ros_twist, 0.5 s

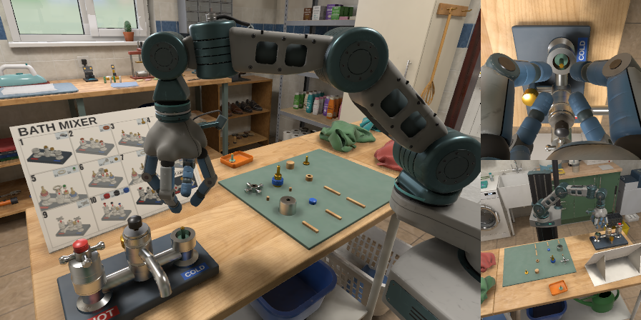R 387 503 177, 0 -1 -100, -85 53 0, 35, tips 0 -27 157, 28 0 157, 0 27 157, -27 0 157. Base. Camera -105 592 478, 84 -36 -41, -39 -92 2

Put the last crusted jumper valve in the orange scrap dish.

twist: {linear: {x: -0.004, y: 0.005, z: -0.124}, angular: {x: 0.00, y: 0.00, z: 0.00}}
gripper: {position: 0.036}
thumb: {thumb_x: 0.000, thumb_y: 0.000, thumb_z: 0.000}
index: {index_x: 0.000, index_y: 0.000, index_z: 0.000}
middle: {middle_x: 0.000, middle_y: 0.000, middle_z: 0.000}
ring: {ring_x: 0.000, ring_y: 0.000, ring_z: 0.000}
cmd_vel: {linear: {x: 0.000, y: 0.000}, angular: {z: 0.000}}
